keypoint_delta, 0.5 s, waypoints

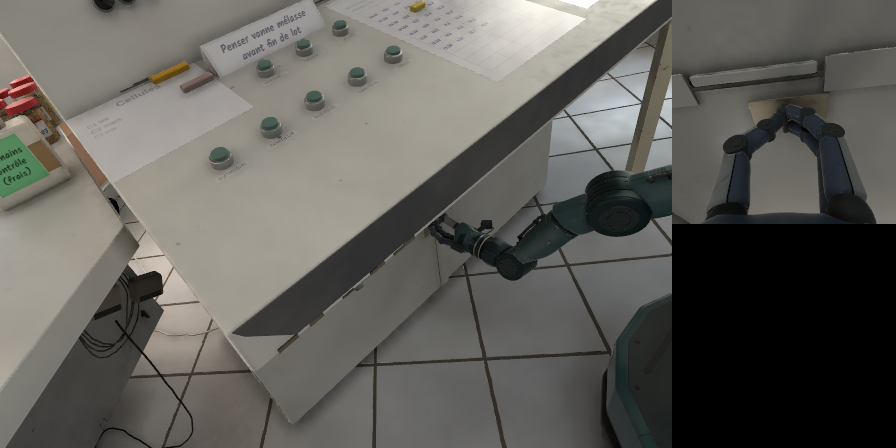R 85 690 780, -64 0 77, -5 100 -4, 0, tips 0 -6 121, 10 7 123, -10 8 123. Camera 1025, -16 62 77, 97 25 0

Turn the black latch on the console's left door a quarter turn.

R552501313568499539569499540t500529479i500476486m500475486
